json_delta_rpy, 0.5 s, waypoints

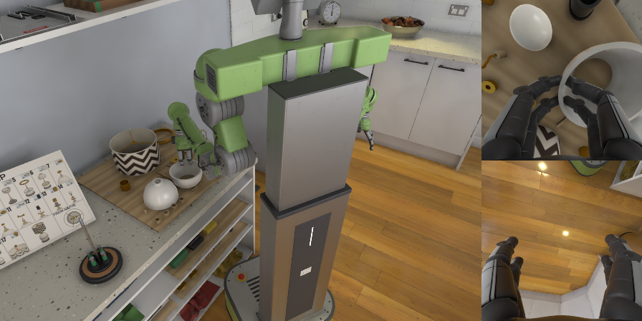R 233 -543 805, 0 0 -100, 71 71 0, 126, tips 18 -74 147, 18 74 147, -18 74 147, -18 -74 147. L 438 245 827, 0 0 -100, -94 34 0, 0, tips 18 9 146, 18 -6 145, -18 -6 146, -18 9 146. Base. Camera -746 500 1734, 73 -32 -61, -42 -91 -3

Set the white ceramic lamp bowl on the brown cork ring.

{"right": {"position": {"x": -0.1, "y": 0.0, "z": 0.0}, "index": {"index_x": 0.0, "index_y": -0.1, "index_z": 0.0}, "middle": {"middle_x": 0.0, "middle_y": -0.1, "middle_z": 0.0}, "ring": {"ring_x": 0.0, "ring_y": 0.1, "ring_z": 0.0}}, "left": {"position": {"x": 2.0, "y": 0.7, "z": 16.6}, "rotation": {"roll": 2.7, "pitch": 7.3, "yaw": 0.2}, "thumb": {"thumb_x": 0.7, "thumb_y": -28.1, "thumb_z": -18.0}, "index": {"index_x": 0.0, "index_y": 38.5, "index_z": -30.4}, "middle": {"middle_x": 0.0, "middle_y": 41.7, "middle_z": -31.9}, "ring": {"ring_x": 0.0, "ring_y": -40.5, "ring_z": -29.6}}}
